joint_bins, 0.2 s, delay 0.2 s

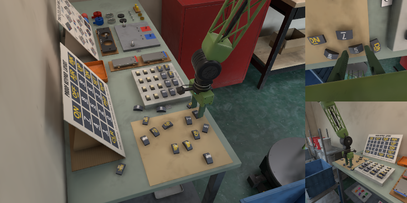R joints -1 46 113 -1 20 -14, 795 11 875, 0 0 -100, 27 -96 0, 46. Torso joints 708. Base. Camera 1039 675 1613, -6 -71 -70, -100 9 0

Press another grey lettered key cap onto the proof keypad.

128 130 128 128 126 128 111 128 128 128 128
